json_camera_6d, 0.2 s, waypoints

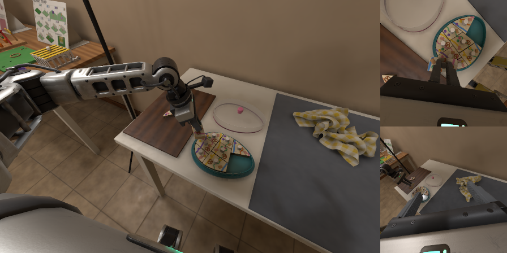R 471 1 120, -25 -37 90, 96 -21 18, 110. L 26 -4 498, 41 58 70, 4 76 -65, 14. Base. Head 17 49. Camera 476, 0 -65 -76
{"right": {"position": [0.471, 0.001, 0.120], "rotation": [-0.121, -0.907, -0.402, 0.962, -0.208, 0.178], "gripper": 0.110}, "left": {"position": [0.026, -0.004, 0.498], "rotation": [0.913, -0.292, -0.285, 0.039, 0.757, -0.652], "gripper": 0.014}, "base": [0.000, 0.000, 0.000], "head": [0.295, 0.860]}

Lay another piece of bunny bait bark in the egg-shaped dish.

{"right": {"position": [0.471, 0.001, 0.120], "rotation": [-0.121, -0.907, -0.403, 0.962, -0.208, 0.178], "gripper": 0.110}, "left": {"position": [0.046, 0.005, 0.490], "rotation": [0.891, -0.414, -0.185, 0.212, 0.740, -0.638], "gripper": 0.009}, "base": [0.000, 0.000, 0.000], "head": [0.293, 0.860]}
